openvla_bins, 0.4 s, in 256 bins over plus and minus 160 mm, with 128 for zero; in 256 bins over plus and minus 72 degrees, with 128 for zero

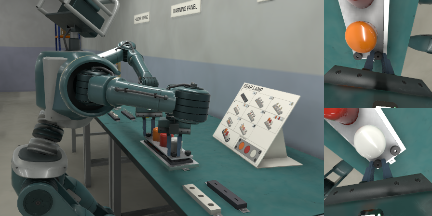R 42 155 1131, -3 98 19, 99 4 -9, 22. L -57 107 1372, -2 98 19, -99 0 -12, 22. Base. Camera 419, 2 -98 -19

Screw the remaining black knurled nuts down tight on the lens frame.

128 128 128 126 209 143 27 128 128 128 126 209 144 27 128 128 128
